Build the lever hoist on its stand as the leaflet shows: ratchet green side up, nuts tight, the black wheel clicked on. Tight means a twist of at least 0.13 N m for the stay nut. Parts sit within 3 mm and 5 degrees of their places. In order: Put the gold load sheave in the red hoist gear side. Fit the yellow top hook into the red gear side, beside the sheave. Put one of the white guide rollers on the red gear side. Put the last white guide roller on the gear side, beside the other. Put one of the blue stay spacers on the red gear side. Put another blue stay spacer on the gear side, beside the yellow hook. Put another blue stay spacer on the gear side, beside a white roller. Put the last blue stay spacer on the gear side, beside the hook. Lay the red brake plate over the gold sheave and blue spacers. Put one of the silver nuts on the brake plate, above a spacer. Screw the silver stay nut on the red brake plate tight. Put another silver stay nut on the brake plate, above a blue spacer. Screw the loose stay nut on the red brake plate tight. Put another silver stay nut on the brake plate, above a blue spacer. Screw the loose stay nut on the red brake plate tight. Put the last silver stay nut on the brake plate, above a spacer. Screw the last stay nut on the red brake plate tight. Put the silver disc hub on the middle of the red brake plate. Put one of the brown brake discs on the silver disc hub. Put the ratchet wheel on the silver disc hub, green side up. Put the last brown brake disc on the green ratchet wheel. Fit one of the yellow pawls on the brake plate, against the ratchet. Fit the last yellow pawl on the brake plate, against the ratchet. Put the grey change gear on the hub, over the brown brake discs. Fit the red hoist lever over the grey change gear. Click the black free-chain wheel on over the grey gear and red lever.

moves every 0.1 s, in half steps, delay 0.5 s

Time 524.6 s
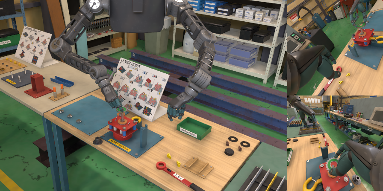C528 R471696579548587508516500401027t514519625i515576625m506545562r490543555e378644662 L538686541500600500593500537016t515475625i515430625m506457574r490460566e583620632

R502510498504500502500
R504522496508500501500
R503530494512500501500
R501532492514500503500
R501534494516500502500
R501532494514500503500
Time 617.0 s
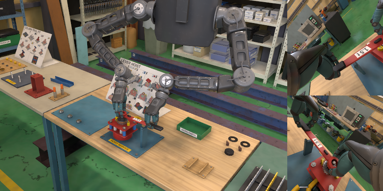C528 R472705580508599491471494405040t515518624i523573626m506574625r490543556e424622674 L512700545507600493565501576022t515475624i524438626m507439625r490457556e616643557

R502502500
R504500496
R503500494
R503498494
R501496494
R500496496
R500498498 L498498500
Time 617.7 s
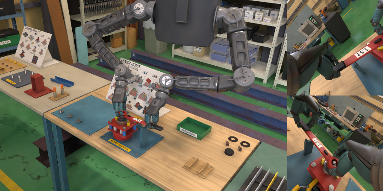C528 R472705580508599491471494405040t515518624i523573626m506574625r490543556e424622674 L512700545507600493565501576022t515475624i524438626m507439625r490457556e616643557

R500500500
hold
R500502498
R500504498
R502504498
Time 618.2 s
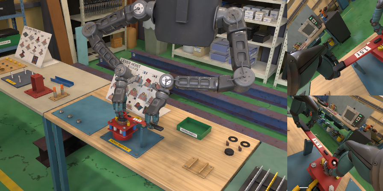C528 R472705580508599492471494405040t514518624i523573626m506573625r490543556e424622674 L512700545507600493565501576022t515475624i524438626m507439625r490457556e616643557

R502504500
R500504500
hold
R498504500
R500504500500500498500
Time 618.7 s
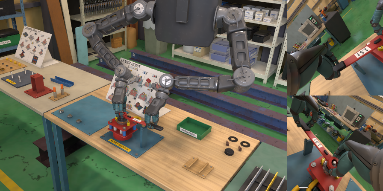C528 R472706580508599491471494405040t514518624i523573626m506573625r490543556e425623674 L512700545507600493565501576022t515475624i524438626m507439625r490457556e616643557

R500504500498500498500 Lt502479493m498512494
R498504500t502521496i500490498
hold
R500504500 Lm500511495
R500504500498500500500
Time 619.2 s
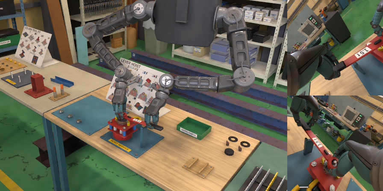C528 R472707580508599491471494405040t515518624i523573626m506573625r490543556e425623674 L512700545507600493565501576022t515475624i524438626m507439625r490457556e616643557

R500506500
hold
R500502500
R500502500500500498500
R500498500500500500500
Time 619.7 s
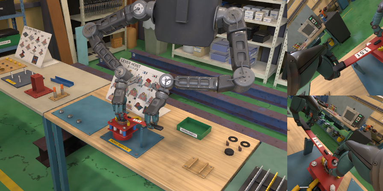C528 R472707580509599490471493405040t515518624i524573626m506573625r490543556e425623675 L511700545507600493565501576021t515475624i524438626m505439625r490457556e615643557

hold
hold
hold
hold
hold
R500500498500500502500 L500502500502500502500
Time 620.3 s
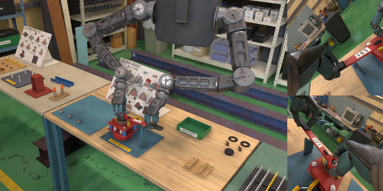C528 R472707580509599489471492405040t515518624i524573626m506574625r490543556e425623675 L511700545507600493565501576021t515475624i524438626m505439625r490457556e616643557

R500500498502500504500 L502508498502500504500
R502500500505500506500 L502510498505500506500
R502500500505500506500 L502510500505500506500
R500498500505500506500 L502510500505500506500
R500498500503500506500 L502512500505500506500
R500498500503500506500 L500512498505500506500
R500498500505500506500 L500510498505500506500
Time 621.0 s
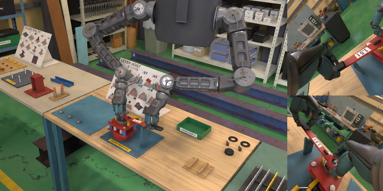C528 R472708580507599490471493405040t515518624i524573626m506574625r490543556e425624675 L512701545505600494565501576021t515475624i524438626m505439625r490457556e616644557

R500500500505500506500 L502510500
R500502498 L502510500502500504500
R500504498502500502500 L500512500
R500506498502500502500 L500510498502500502500
L498508498
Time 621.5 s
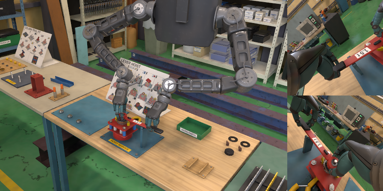C528 R472708580503600494471495404040t515518624i524573626m506574625r490543556e426625673 L512704545500600498565502576021t515475624i524438626m505439625r490457556e619644558

R500502500
L500500500
hold
hold
R500502500t501514498i499493499m500494499 L500500500t501486497i499506499m500507497
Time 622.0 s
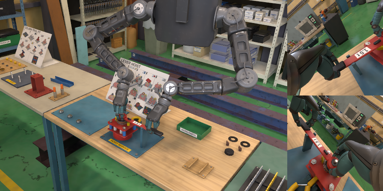C528 R472709580500600496471497404040t515518624i524573626m506574625r490543556e426626672 L512707545498600499566502576021t515475624i524438626m505439625r490457556e620645559

Rt500503500i500498500m500498500 Lt500497500i500501500m500502500
Rt500498500i500502500m500501500 Lt500502500i500499500m500499500
Rt500497500i500504500m500504500 Lt500503500i500496500m500496500
Rt500494500i500508500m500507500r500500501 Lt500506499i500491499m500491499r500500501
Rt500493500i500509500m500508500r500498505 Lt500506500i500489499m500490500r500501505
Rt500496500i500506500m500505500r500499505 Lt500501500i500493499
Ri499502500r500499505 Lt500498501m501497501r500501505
Rt500501500r500499505 Lr500501505
Lt500498500r500501505
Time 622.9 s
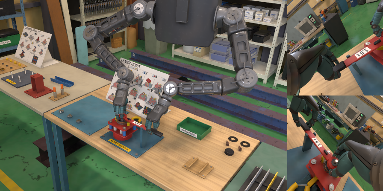C528 R472709580500600497471497404045t515516624i524575626m506576626r490543556e426626672 L512707545498600500566502576026t515478624i524436626m505437625r490457556e620645559

Rr500499503 Lr500501503
hold
hold
R500476500 L508478499500498500500t500508500i500492500m500492500
R496450502500498502500 L522458500500496500500
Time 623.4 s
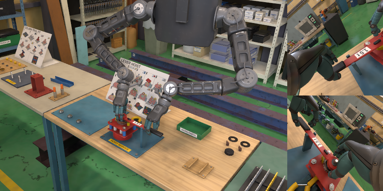C528 R472709580500600496471497404058t515510624i524583626m507583626r490541563e426626672 L512707545498600500566502576039t515481624i524427625m506427625r490459563e620645559

R475436514505494506500 L556454499500492500500e553480491
R453442531509488509500 L588470498502488500500e582476496
R434460546513480515500 L612486497502484500500e599474507
R425476553516474519500 L616494499502480500500e600474517
R421490556518472520500 L618500499500478498500
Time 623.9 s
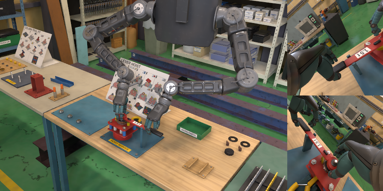C528 R472706580500600496471497404057t515511624i523583626m507583626r490540566e426626672 L513704545498600500565502576045t515483624i524422625m506423626r490460566e620645559

R425496551518472520500 L618504497500476498500
R428500549518472520500 L618508497502476498500
R430502549518474520500 L618512497502474498500
R430504549516476519500 L616516497502474498500e579450531
R434506546513478515500 L616520497500472498500e573446529
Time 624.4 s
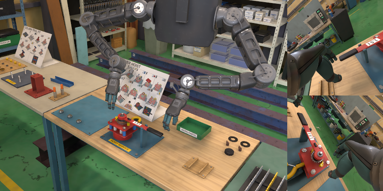C528 R457695589488599505486503401057t515511624i523583626m507583626r490540566e420609679 L536699545497600500555502584053t515487624i524419625m506419626r490460566e640640560

R442504540511484513500 L616524497500474498500
R451504533509488509500 L614528499500474500500
R462504526507492507500 L614534497500474500500
R474504519 L612540497502474498500
R487502511502498502500 L606548498502478498500
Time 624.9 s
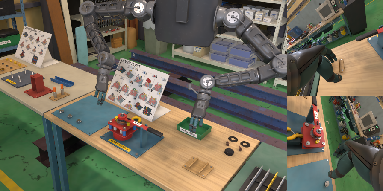C528 R439695602469594514507517402057t515511624i523583626m506583626r490540566e420595687 L566701544498600500535500594053t515487624i524419625m506419626r490460566e663630568

L596554499500480500500
L580560500500484500500
L562560500500486498500
L540558500500490498500
L522552500500492500500
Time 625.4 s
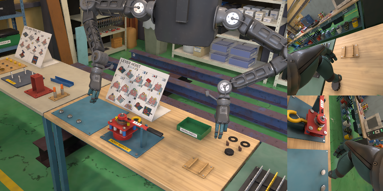C528 R428696609462591517514523404057t515511624i523583626m506583626r490540566e421589691 L595710544499600501513499599053t515487624i524419625m506419626r490460566e677617576

L510542501
L504528500
L500514500e493508495
hold
L500500498
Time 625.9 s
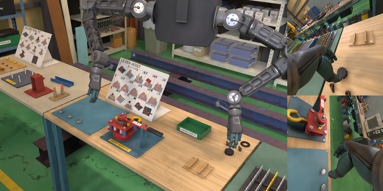C528 R428696609462591517514524404057t515511624i523583626m506583626r490540566e421588691 L611724544499600501501500600053t515487624i524419625m506419626r490460566e679615580

hold
hold
hold
L498512502500500498500
L496524504
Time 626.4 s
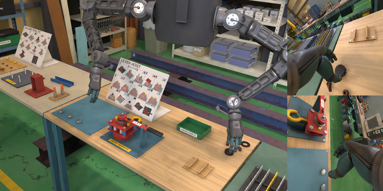C528 R428696609462591517514524404057t515511624i523583626m506583626r490540566e421588691 L611729544499600501500499600053t515487624i524419625m506419626r490460566e678619579

L494530505500498498500
L496526502
L498520502
L500514502
L500508500
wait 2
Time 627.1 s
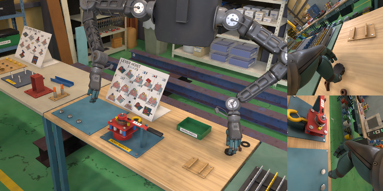C528 R428696609462591517514524404057t515511624i523583626m506583626r490540566e421588691 L611733545500600500499500600053t515487624i524419625m506419626r490460566e676622579

Lt500494500i500505500m500505500
hold
Li500505500m500505500
Lt500496500i500505500m500505500
Lt500497500i500505500m500505500
